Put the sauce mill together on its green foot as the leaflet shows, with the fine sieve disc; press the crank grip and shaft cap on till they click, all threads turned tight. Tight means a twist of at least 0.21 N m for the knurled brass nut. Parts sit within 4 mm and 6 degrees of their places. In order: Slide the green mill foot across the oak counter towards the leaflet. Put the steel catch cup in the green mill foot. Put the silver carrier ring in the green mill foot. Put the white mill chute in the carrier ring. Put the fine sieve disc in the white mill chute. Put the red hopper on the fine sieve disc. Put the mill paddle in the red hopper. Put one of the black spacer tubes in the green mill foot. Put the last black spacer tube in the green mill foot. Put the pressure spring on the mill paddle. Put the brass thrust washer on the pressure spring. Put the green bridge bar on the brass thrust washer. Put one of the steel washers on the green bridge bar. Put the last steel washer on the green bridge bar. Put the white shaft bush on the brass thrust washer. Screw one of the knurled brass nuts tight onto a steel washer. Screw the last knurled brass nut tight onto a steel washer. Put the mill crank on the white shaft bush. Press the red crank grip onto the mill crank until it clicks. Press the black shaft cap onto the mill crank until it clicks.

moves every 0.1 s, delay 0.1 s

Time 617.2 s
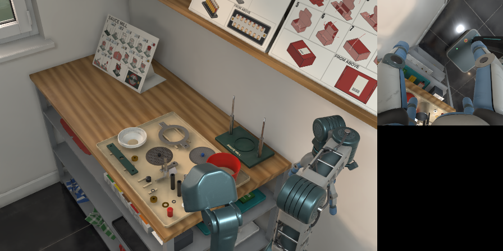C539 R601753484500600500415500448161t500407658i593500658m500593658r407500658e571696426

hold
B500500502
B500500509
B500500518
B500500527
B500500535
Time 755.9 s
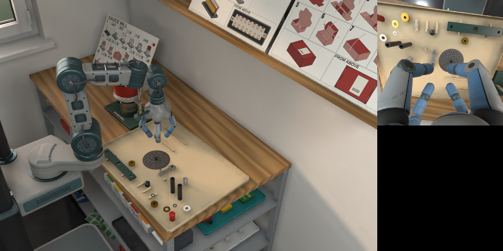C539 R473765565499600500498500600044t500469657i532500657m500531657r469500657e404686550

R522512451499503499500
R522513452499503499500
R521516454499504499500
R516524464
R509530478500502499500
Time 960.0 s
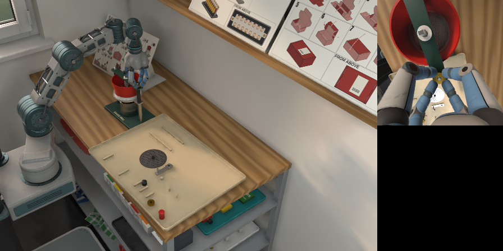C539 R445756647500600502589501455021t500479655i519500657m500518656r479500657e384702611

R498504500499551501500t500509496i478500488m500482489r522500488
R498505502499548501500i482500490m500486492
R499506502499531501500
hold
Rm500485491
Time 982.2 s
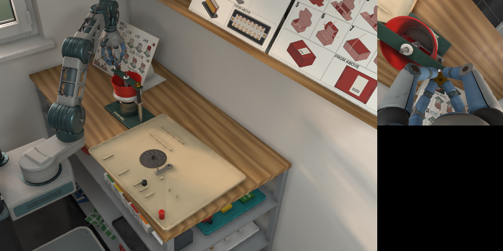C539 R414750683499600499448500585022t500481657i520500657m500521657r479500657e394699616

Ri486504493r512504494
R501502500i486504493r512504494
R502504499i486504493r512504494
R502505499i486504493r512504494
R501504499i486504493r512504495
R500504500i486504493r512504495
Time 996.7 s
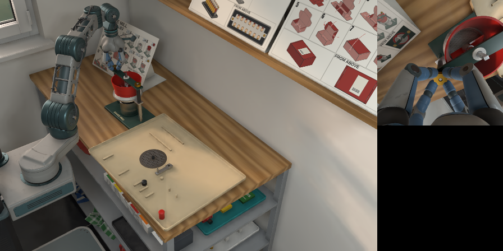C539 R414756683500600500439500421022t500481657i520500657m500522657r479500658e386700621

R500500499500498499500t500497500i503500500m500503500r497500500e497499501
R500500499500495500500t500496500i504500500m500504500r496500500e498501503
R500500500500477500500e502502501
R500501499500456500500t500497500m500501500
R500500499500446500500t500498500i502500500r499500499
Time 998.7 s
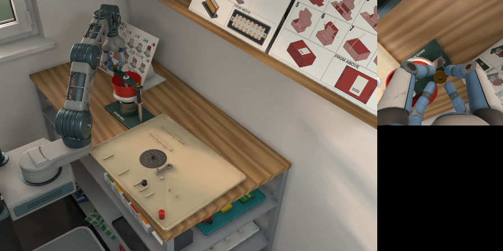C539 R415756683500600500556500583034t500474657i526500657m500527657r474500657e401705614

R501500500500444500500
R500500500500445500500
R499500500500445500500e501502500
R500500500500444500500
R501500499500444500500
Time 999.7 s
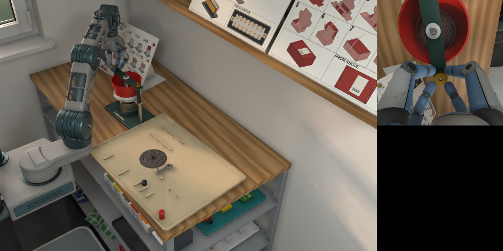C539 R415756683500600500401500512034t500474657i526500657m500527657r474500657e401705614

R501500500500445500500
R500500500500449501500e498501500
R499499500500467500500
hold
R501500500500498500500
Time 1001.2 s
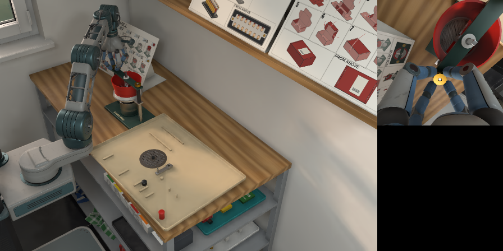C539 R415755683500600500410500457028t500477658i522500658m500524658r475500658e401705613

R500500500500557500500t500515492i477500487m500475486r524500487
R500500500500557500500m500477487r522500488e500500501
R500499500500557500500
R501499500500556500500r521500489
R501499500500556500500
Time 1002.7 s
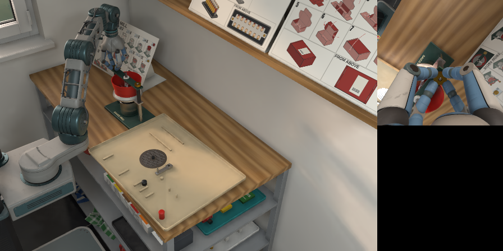C539 R414756683499600500589501546021t500480656i520500656m500520657r480500656e394701616

R501500499500556499500
R501500499500556499500
R501500499500556500500
R501500499500556500500
R501500499500556499500
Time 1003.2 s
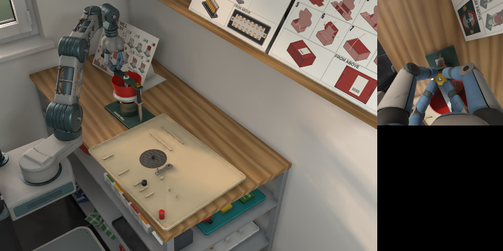C539 R414756683499600500585501448021t500480656i520500656m500520657r480500656e388701620

R501500499500556499500
R501500499500556500500
R501500499500557500500
R500500499499557500500i479499489m501478488r522499488
R500500499499556500500
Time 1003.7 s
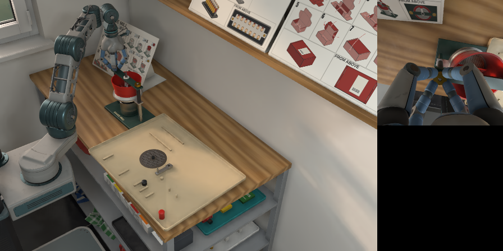C539 R414756683499600501498501400021t500480656i520500656m500520657r480500656e384701623

R500499499500552500500
R500499500500533499500
hold
R500500499500502500500
Rt500511495i482499491m501481491r518499490
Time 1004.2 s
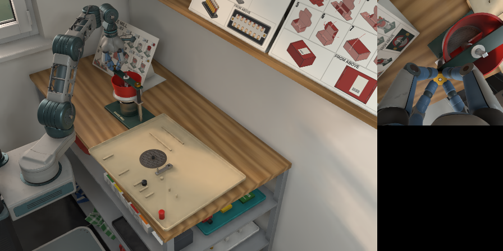C539 R414756683501600500434501425021t500481656i520500656m500520657r480500656e383700622

Rt500509496i485499492m501484492r516499492
Rt500507497i488499494m501488494r512499494
R500500500500499500500t500502499i496500498m500496498r504500498
Rt500499500i501500500m500501500r499500500
R500500499500499500500t500497500i503500500m500503500r497500500
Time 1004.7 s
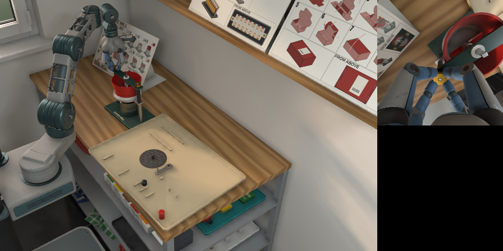C539 R414756683500600501434501425023t500480656i521500656m500522657r479500657e383700623

R500500500500495500500
R500500500500476500500
R500500500500456500500
R500499500500446500500i501500500m500501500
R500499500500445500500
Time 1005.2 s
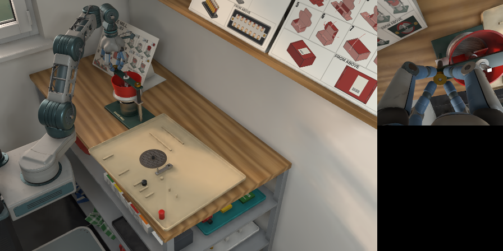C539 R414756683500600500472500404028t500477656i523500656m500524657r476500657e383700622

R501500499500445500500t500499500i501500500r499500500
R501500500500444500500t500498500i502500500m500501500r498500500e505501499
R500500500500444500500t500498501i502500501
R500499500500445500500t500498501
R500499499500445501500r499500501
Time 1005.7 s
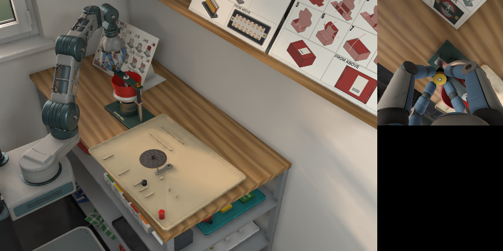C539 R414756683500600500567500426031t500475657i525500657m500525657r474500657e386700621

R501499500500445501500m500501500
R501499500500444501500
R500499500501444501500
R500499500501445501500
R501498500500445501500i501500500
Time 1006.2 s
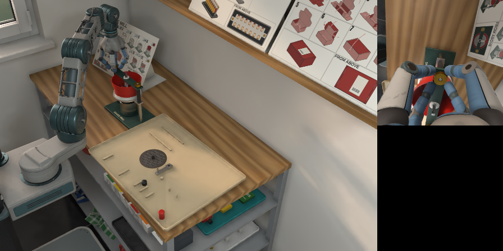C539 R414756683500600500598500520033t500474657i526500657m500526657r474500658e393700616

R500498502500445500500
R500498502500445500500
R502498500500445500500
R502498500500445500500e510507500
R500500501500445500500e506507501
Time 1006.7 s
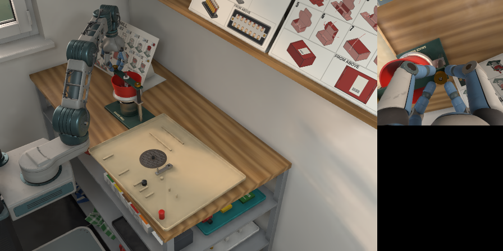C539 R415756683500600500534500594033t500474657i527500657m500526657r474500658e398701613

R499501500500445501500e501505500
R499500500500445501500
R500500500500445500500
R500500500500444500500
R500500499500444500500
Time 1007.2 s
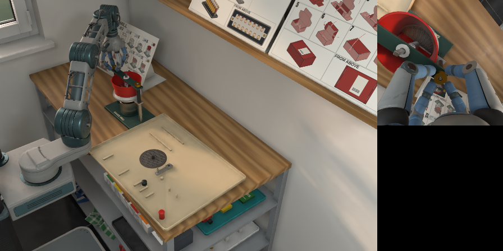C539 R415756683500600500438500579033t500474657i527500657m500526657r474500658e400703614

R499500500500445500500
R500500500500445500500e501501500
R501500500500445500500
R500499500500444500500
R500499500500444500500
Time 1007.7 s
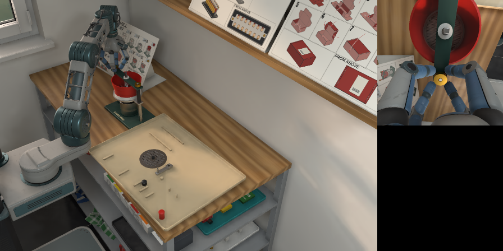C539 R415756683501600500401501489033t500474657i527500657m500526657r474500658e400702613

R499500500500448500500
R500499500500468500500
R501500499500488500500
R500500500
hold
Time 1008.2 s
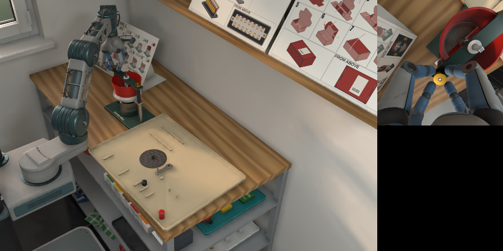C539 R414756683501600500425501434033t500474657i527500657m500526657r474500658e399701614

hold
R499500500500501500500t500505500i495500500m500496500r505500500
R499500500500502500500
Rt500505500i495500500r506500500
R500500500500505500500t500505500i495500500m500496500r506500500
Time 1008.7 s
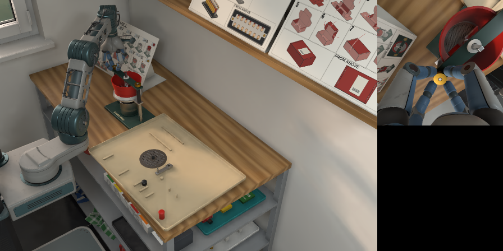C539 R414756683501600500424501435026t500478657i523500657m500523657r477500658e399701614

R500500500500524500500t500499500i495500500m500496500r503500500
R500500500500544500500t500501499i498500499m500499499r503500498e501502497
R500501500500554500500t500507496i490500494m500491495r511500494e503505497
R500501500501556500500t500514494i481500490m500483491r520500490e504506499
R500500500501556500500t500517492i476500487m500477488r525500486e503506499
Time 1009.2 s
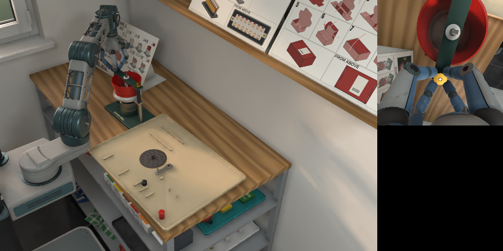C539 R414756683501600500400501494023t500479657i521500657m500521657r479500657e400702613

R500500500500556500500t500515492
R500500500500556500500e501503501
R500500500500557500500
R500500500501557500500e502503500
R500500500500556500500
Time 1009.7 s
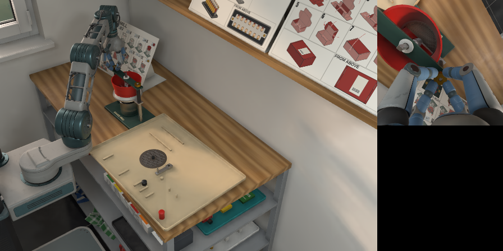C539 R414756683501600500444500583021t500480656i520500657m500520656r480500657e401704613

R500500500500556500500e501503501
R500500500500556500500
R500500500501556500500
R500500500501556500500e501501500
R500500501500556500500
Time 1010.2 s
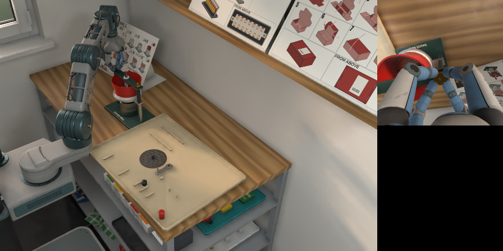C539 R414756683501600500542500591021t500480656i520500657m500520656r480500657e401705613

R500500501500556500500
R500500500501557500500
R501500500501557500500
R501500500501556500500e501500500
R501500500500556500500
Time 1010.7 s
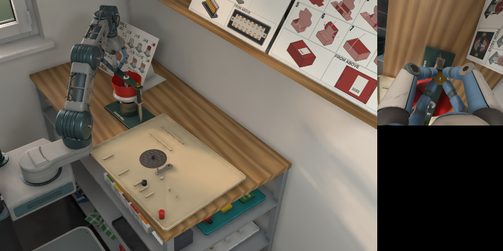C539 R414756683500600500600500510021t500480656i520500657m500520656r480500657e401705613

R501500500500556500500e500502500
R501500500500557500500
R501500500501556500500
R501500500501556500500e501500499
R500500500500556500500
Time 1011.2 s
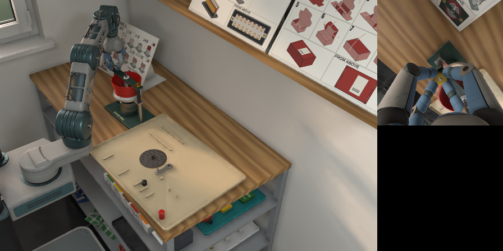C539 R414756683500600500560500420021t500481656i520500657m500520656r480500657e401705613

R501500500500553500500e501501500
R500500500500540500500
R501499501500524500500e490489500
R501500500500516500500e483481500
R500500499500515499500e484484498
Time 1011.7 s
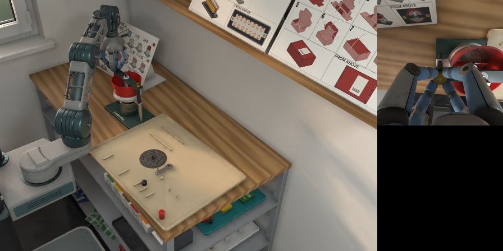C539 R414756683500600500492500400021t500481656i520500657m500521657r480500657e399704614

R500500499501515499500t500514494i477499487m500478488r524499487
R500500499500515500500t500511495i481499489m500482490r521499489
R500500499500515500500t500510496i483499491m500484492r518499491
R500500500500523500500t500509496i484499492m500485493
R501500500501539499500t500510496i483499491m500484492r518499491e478500515
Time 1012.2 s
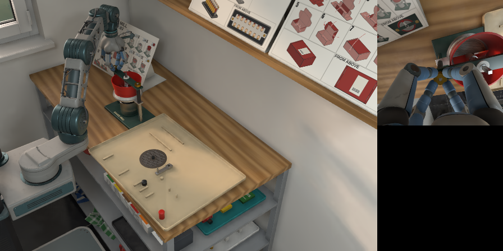C539 R414756683500600500463500407022t500480657i520500657m500521657r480500657e395700614

R500500499500539499500t500512495i480499490m500481490r521499489
R499501499500522499500t500513494i478499488m500478488r524499487
Rt500514493i476499487m500477487r524499486
R500500499i476499487
Ri477499487
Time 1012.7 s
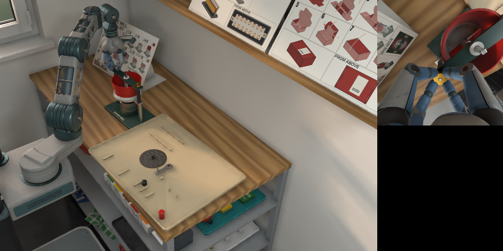C539 R414756683500600500428500430021t500481657i520500657m500521657r480500657e388700620

Rt500511494i480499489m500481490r520499489
Rt500509495i483499491m500485492r517499491
Rt500505498i491500496m500492496r509500496
R500500499500499500500t500501500i499500500m500499500r501500500
Rt500498500i502500500m500502500r498500500e496500503
R500500500500499500500t500496500i504500500m500504500r496500500
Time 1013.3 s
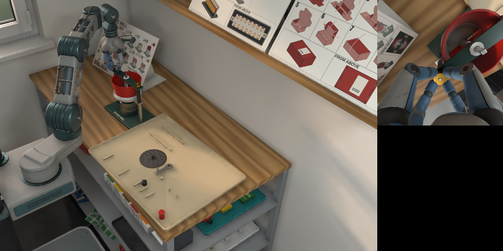C539 R414756683500600500429501429024t500479657i521500657m500522657r479500658e388700620

R500501500500487500500i504500499m500504499r497500499e496500504
R500500499500465500500m500503500
R500500500500450500500t500498500i502500500m500501500r497500500
R500500500500445500500t500498500
R501500499500444500500
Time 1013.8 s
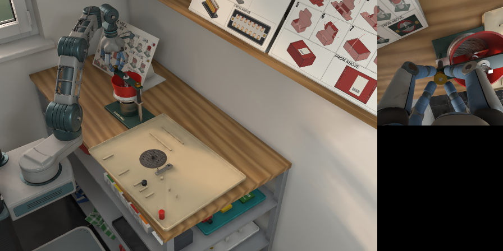C539 R414756683500600500475500403032t500475657i525500657m500526657r475500657e388700620

R500499500500444500500m500501501
R500499500500445500500
R500498501500445501500
R501498501500445501500i501500500
R502498501500445501500
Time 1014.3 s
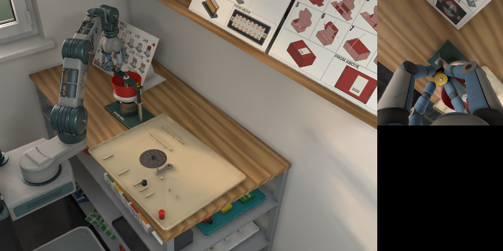C539 R414757683500600500570500429033t500474657i526500657m500526657r474500658e393700615

R501498501500445500500e515507496
R501498502500445500500
R502498501500445500500e511510501
R501500501500445500500
R499502500500445501500e499503499
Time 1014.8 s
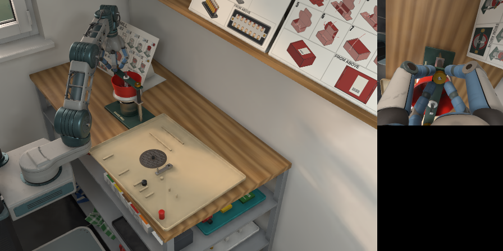C539 R415756683500600500597500523033t500474657i527500657m500526658r474500658e400703613

R500501500500445501500
R500500499500444500500e503504500
R500500499500444500500
R500500500500445500500e502504501
R500500500500445500500
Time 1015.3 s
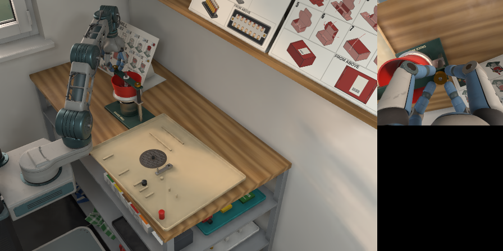C539 R414756683500600500532500595033t500474657i527500657m500526658r474500658e401704613

R500500500500444500500e502504501
R500499500500444500500
R500500500500444500500
R500500500500445500500e501503500
R500500500500445500500
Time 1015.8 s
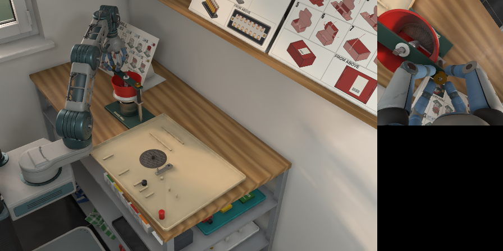C539 R414756683500600500436500577033t500474657i527500657m500526658r474500658e401705613

R501500500500444500500
R500500500500444500500
R500500500500444499500
R500500499500444499500
R501500499500445500500e502503500
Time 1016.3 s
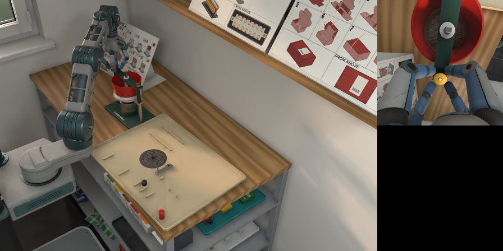C539 R414756683500600500401500485033t500474657i527500657m500526658r474500658e402707614

R500500500500457500500
R500500500500479500500
hold
R500500500500500500500
R500500500
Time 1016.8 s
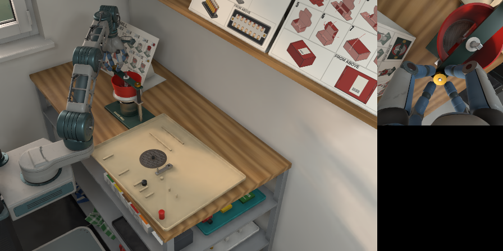C539 R414756683500600500420500440033t500474657i527500657m500526658r474500658e402708614

hold
R500499500t500504500i496500500m500495500r505500500
R501499500500501500500
R501499500t500504500i496500500m500495500r505500500
R500500500500501500500t500504500i496500500r505500500
